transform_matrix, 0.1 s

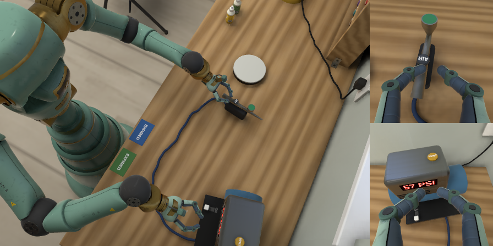R 569 -106 249, 85 9 -51, 10 -99 0, 12, tips 0 -12 96, 0 11 97. L 481 294 99, 81 -2 -59, -3 -100 0, 11, tips 0 12 96, 0 -11 96. Camera 561 -162 999, -17 32 -93, 88 48 0
right matrix: 0.511 0.104 0.853 0.569 0.050 -0.995 0.091 -0.106 0.858 -0.004 -0.513 0.249; gripper: 0.012; thumb: 0.000 -0.012 0.096; index: 0.000 0.011 0.097
left matrix: 0.587 -0.030 0.809 0.481 -0.018 -1.000 -0.024 0.294 0.809 0.000 -0.588 0.099; gripper: 0.011; thumb: 0.000 0.012 0.096; index: 0.000 -0.011 0.096

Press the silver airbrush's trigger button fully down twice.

right matrix: 0.511 0.104 0.853 0.569 0.051 -0.995 0.091 -0.106 0.858 -0.004 -0.513 0.249
left matrix: 0.587 -0.030 0.809 0.481 -0.018 -1.000 -0.024 0.294 0.809 -0.001 -0.588 0.099; gripper: 0.012; index: 0.000 -0.011 0.097
